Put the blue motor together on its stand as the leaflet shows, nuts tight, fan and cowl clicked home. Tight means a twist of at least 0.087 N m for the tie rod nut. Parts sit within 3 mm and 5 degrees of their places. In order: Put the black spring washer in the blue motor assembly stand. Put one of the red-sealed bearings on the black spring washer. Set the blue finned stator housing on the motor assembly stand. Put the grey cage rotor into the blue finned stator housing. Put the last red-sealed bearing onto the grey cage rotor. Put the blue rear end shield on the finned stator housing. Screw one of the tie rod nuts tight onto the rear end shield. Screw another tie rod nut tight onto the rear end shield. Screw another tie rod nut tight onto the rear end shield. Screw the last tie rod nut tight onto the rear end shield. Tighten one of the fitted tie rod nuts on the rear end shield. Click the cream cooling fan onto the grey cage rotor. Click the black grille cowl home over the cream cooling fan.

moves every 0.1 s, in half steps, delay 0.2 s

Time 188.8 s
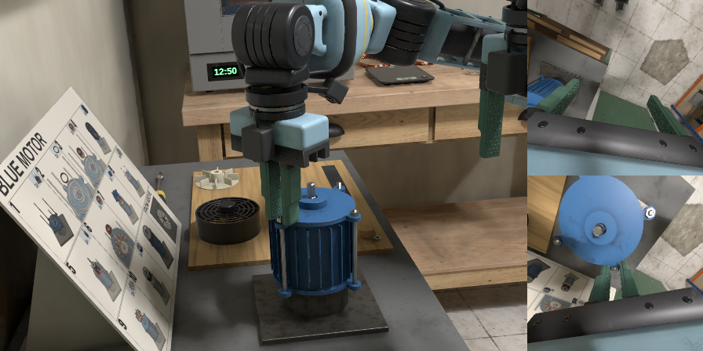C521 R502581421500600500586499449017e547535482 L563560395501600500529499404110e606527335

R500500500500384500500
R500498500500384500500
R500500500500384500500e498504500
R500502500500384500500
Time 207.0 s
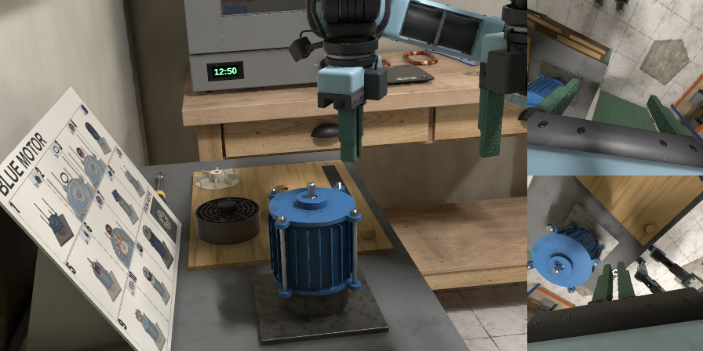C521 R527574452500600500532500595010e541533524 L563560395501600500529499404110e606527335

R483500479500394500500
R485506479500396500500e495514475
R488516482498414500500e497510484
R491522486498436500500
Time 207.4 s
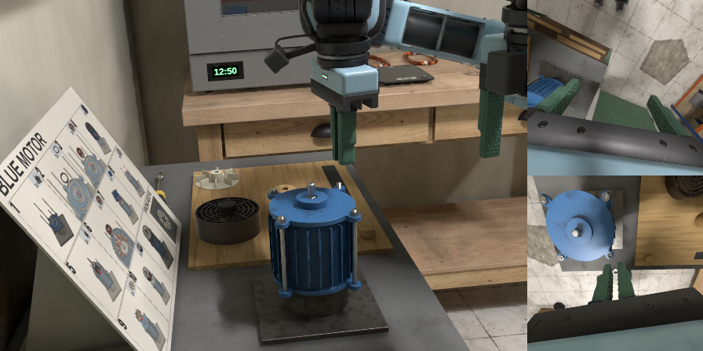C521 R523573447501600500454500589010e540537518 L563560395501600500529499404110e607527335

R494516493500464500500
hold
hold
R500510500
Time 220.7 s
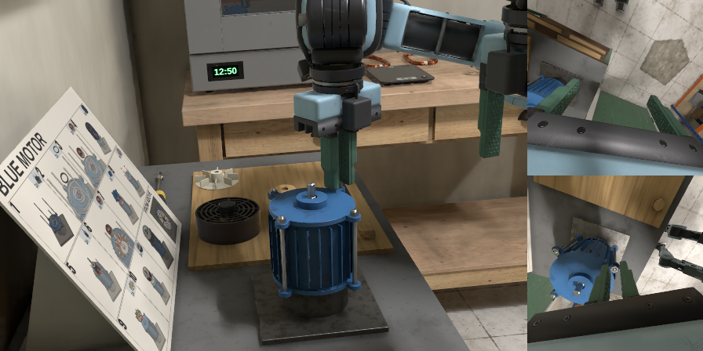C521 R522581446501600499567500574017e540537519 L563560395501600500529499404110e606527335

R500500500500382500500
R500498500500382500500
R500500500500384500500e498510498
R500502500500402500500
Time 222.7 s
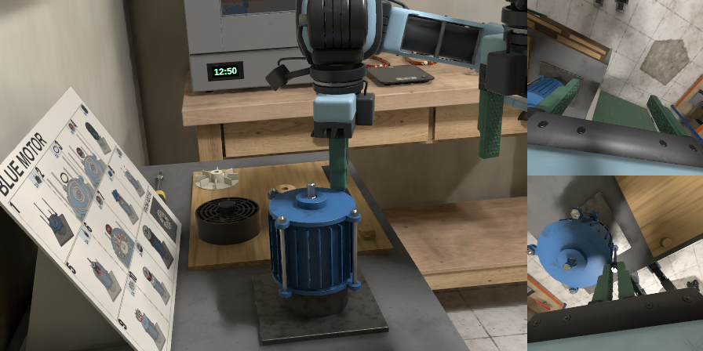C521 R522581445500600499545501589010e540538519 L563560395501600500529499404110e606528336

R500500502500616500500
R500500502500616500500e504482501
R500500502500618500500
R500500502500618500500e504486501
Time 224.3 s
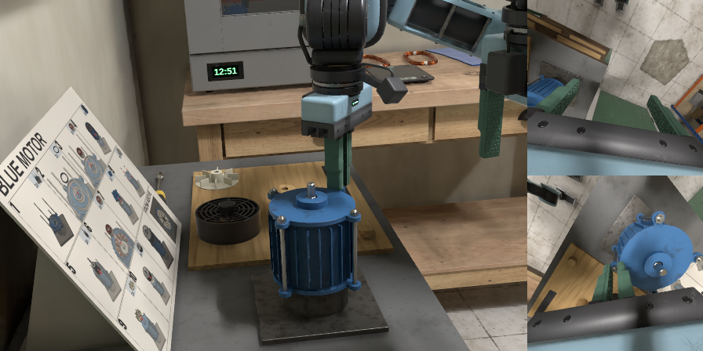C521 R522581446500600500427500432010e545523519 L563560395501600500529499404110e606527335

R500498500498578500500e508484498
hold
R500498500500506500500
hold
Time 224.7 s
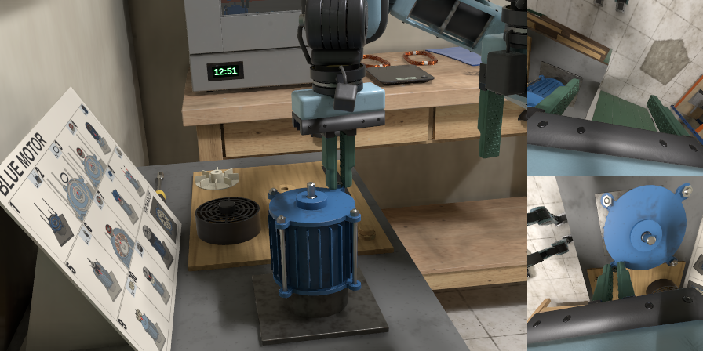C521 R522581446500600499402500482010e546520518 L563560395501600500529499404110e606528335

hold
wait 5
R500498500500500500507
hold
hold
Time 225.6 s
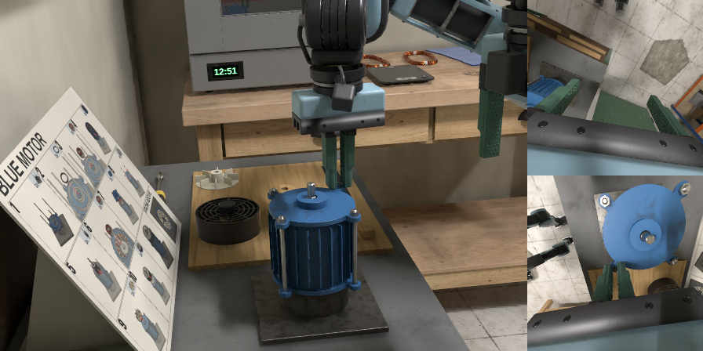C521 R522581446501600500402501482010e546520518 L563560395501600500529499404110e606527335

hold
R500500500500482500500
R500500500500436500500
R500500502500400500500e491518504
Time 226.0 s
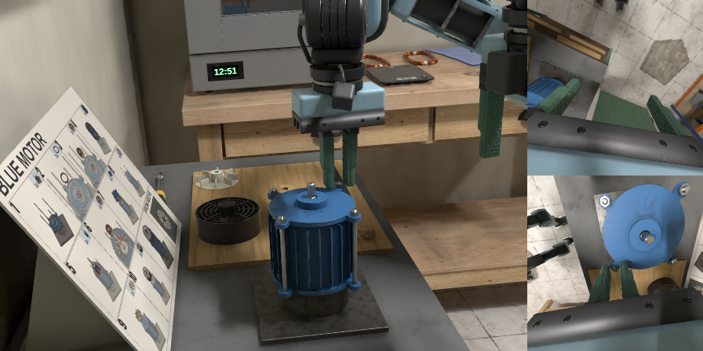C521 R522581446501600500402500480017e546521518 L563560395501600500529499404110e606527335

R500502502500386500500
R500500500500384500500
R500502500502384500500e492520500
R500500500502384500500
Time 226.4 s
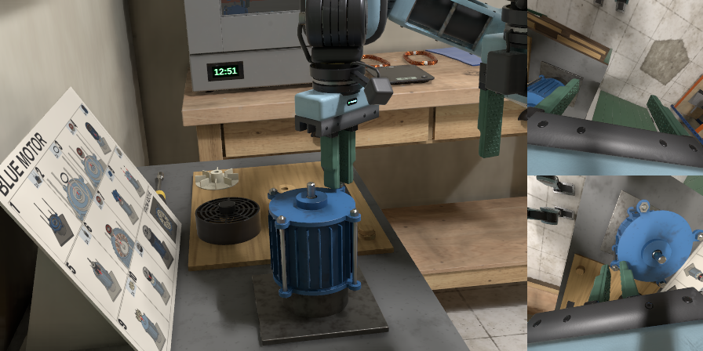C521 R522581446501600499440500420017e544526519 L563560395501600500529499404110e606527335

R502500498500382500500e494516501
R500500500500384500500
R500500500500384500500
R500502500500384500500e494518499
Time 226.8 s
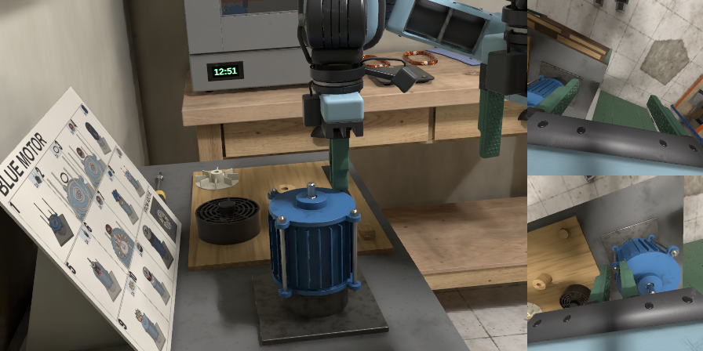C521 R522581446501600500523500403017e542529520 L563560395501600500529499404110e606527335

R500500500500384500500
R500500500500384500500e496514501
R500500500500384500500
R500500500500382502500e496514501
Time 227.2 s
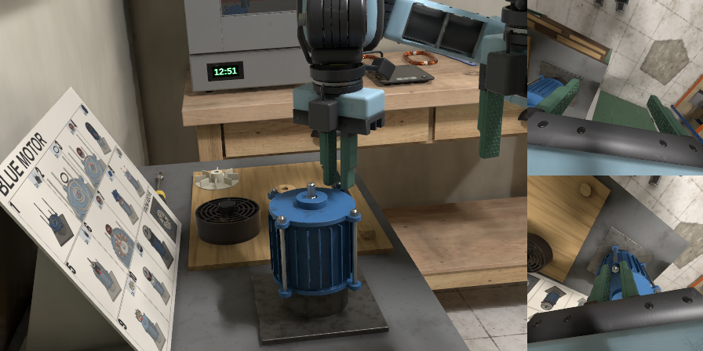C521 R522581446501600499589499455017e541533520 L563560395501600500529499404110e606527335

R500500500500382502500
R500500500502384500500e498510498
R500502500502384500500
R500500500500384500500
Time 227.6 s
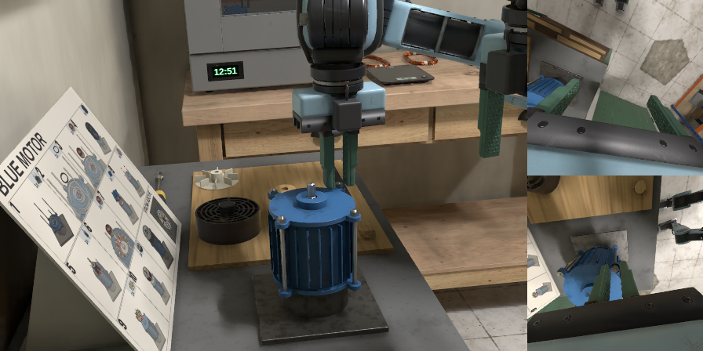C521 R522581446500600499592500540017e540536519 L563560395500600500529499404110e606527335

R500500500500384500500e498508498
R500500500500384500500
R500500500500384500500
R500502500500384500500e497510497
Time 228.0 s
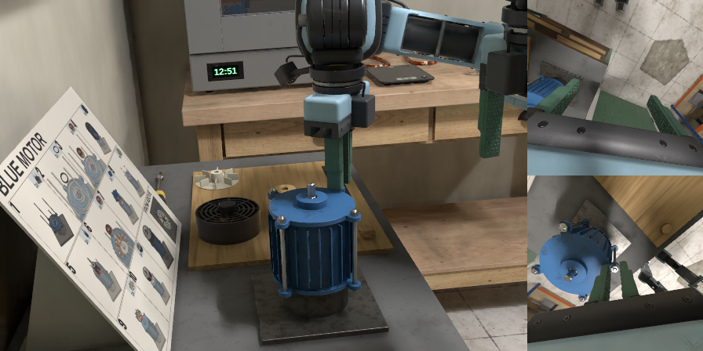C521 R522581446500600500529500596017e539539519 L563560395501600500529499404110e606527335

R500500498500382500500
R502498500500400500500
R500500500500446500500
hold
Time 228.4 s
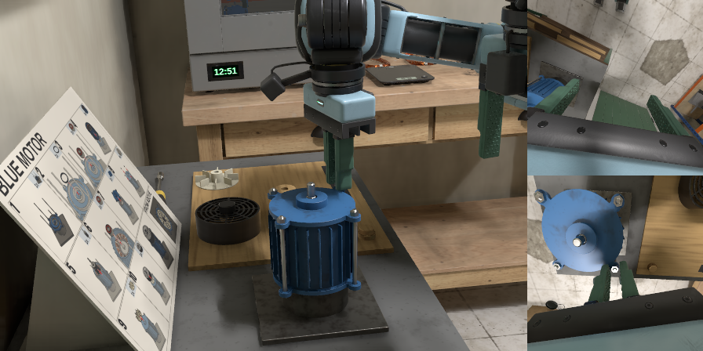C521 R522581446501600500446500584017e539541519 L563560395501600500529499404110e606527335

hold
hold
hold
hold
R502502500
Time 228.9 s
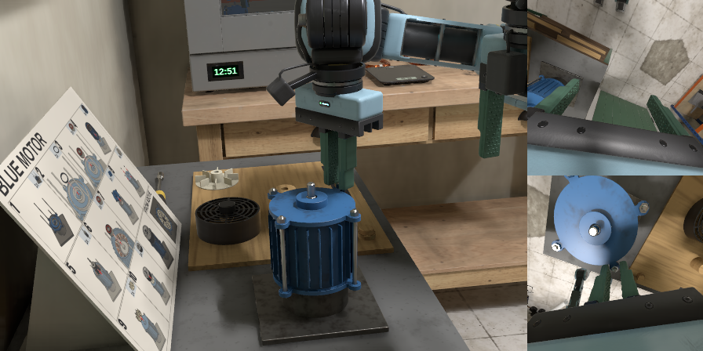C521 R522581446501600500435500576017e539542519 L563560395501600500529499404110e607527335

hold
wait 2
R500500500500500500491
hold
R500500500
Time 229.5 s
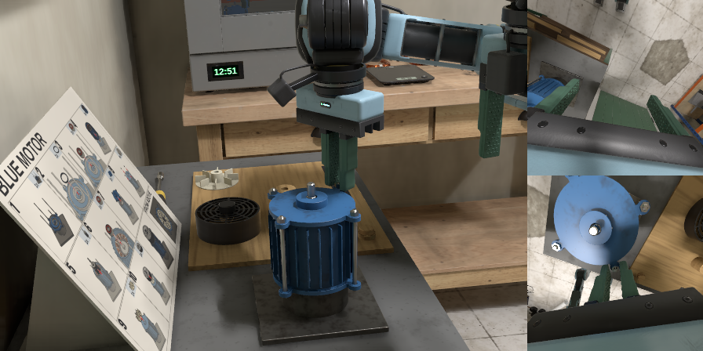C521 R522581446500600500435500576014e539542519 L563560395501600500529499404110e606527335

hold
R500500500500518500497
R500500500500562500500e502490502
R500500500500600500500
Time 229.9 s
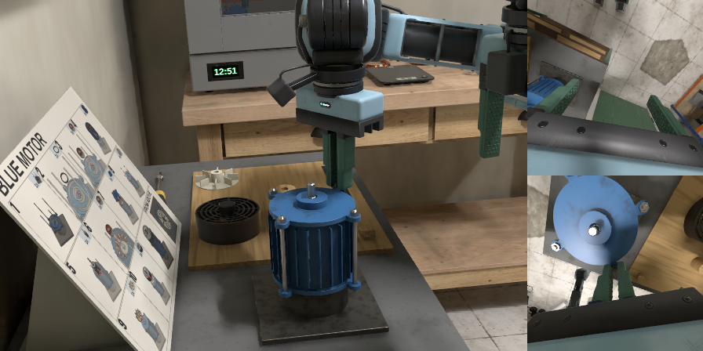C521 R522581446500600500439500579010e539542519 L563560395501600500529499404110e607527335

R500500500500614500500e502490502
R500500500500616500500
R500500500500616500500e502488502
R500500500500616500500
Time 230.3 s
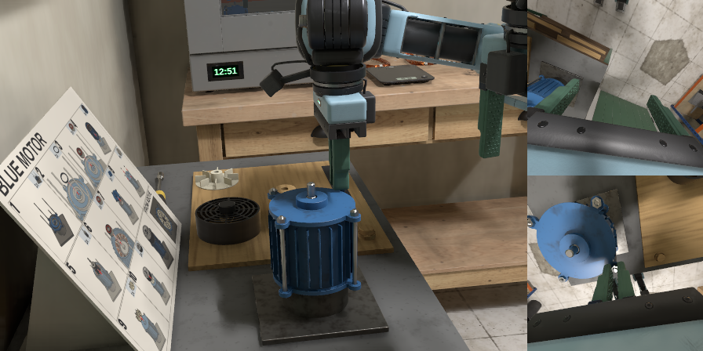C521 R522581446501600500514500599010e539540519 L563560395501600500529499404110e606527335

R500500502500616500500e504480501
R500500502500616500500
R500500502500616500500
R500500502500616500500e504484499
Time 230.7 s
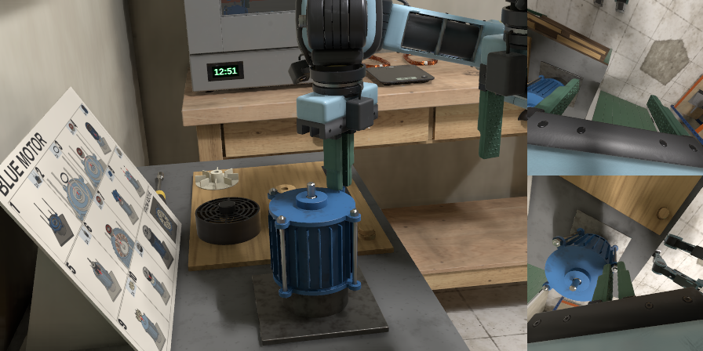C521 R522581445500600499585500553010e540536519 L563560395501600500529499404110e606527335

R500500502500618500500
R500500502500618500500
R500500502500616500500e504486499
R500500502500616500500
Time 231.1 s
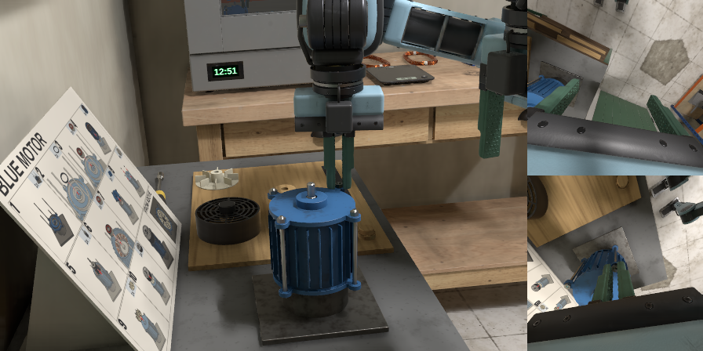C521 R522581445500600499595500469010e541534520 L563560395501600500529499404110e606527335

R500500502500616498500e506480499
R500500502500616498500
R502500502500616500500e506482499
R502500502500616500500
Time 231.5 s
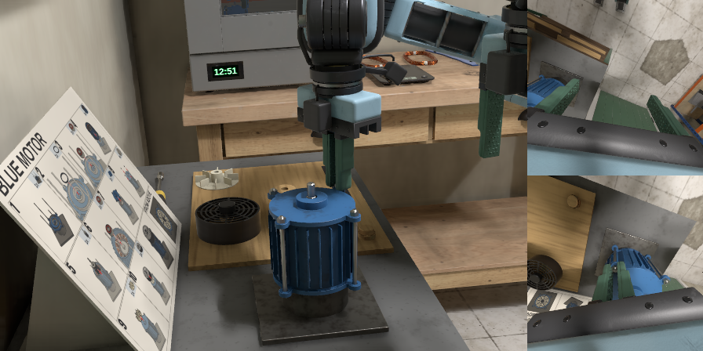C521 R522581445500600499537499407010e542530520 L563560395500600500529499404110e606527335

R502500502500616500500e508480498
R502500502500616500500
R502500502500616500500e509476496
R500500502500616498500
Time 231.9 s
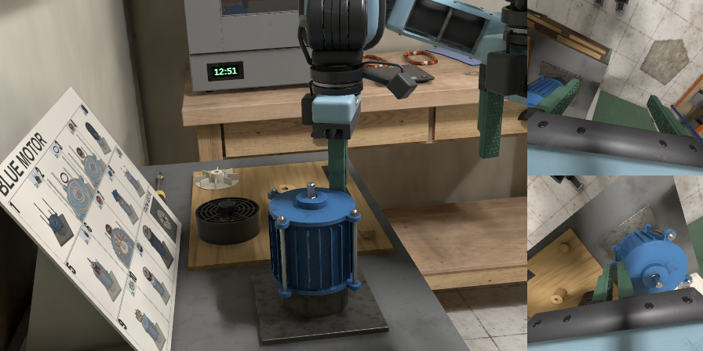C521 R522581446500600500453499412010e543526519 L563560395501600500529499404110e606527335

R500500500500616498500e511474496
R500500500500598500500
R500500500500554500500
hold
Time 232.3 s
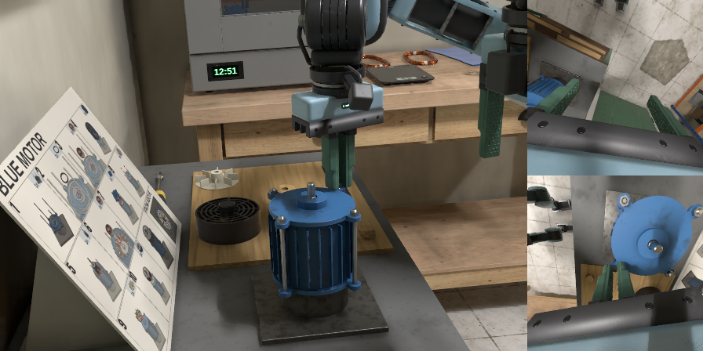C521 R522581446501600500403500474010e545521518 L563560395500600500529499404110e606527335

hold
R500500500500500500507
hold
hold
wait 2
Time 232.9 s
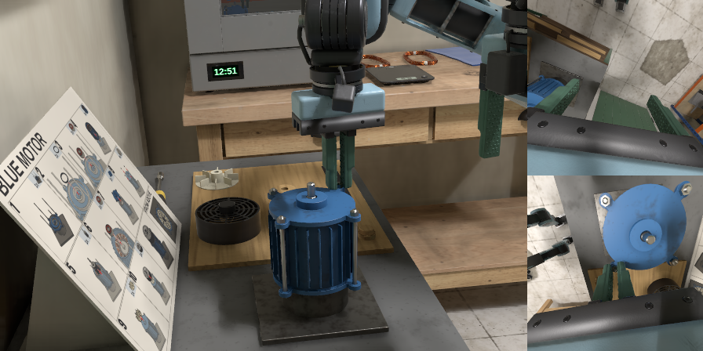C521 R522581446501600500402501481010e546521518 L563560395501600500529499404110e606527335

hold
R500500500500496500500
R500500500500460500500
R500500500500414500500
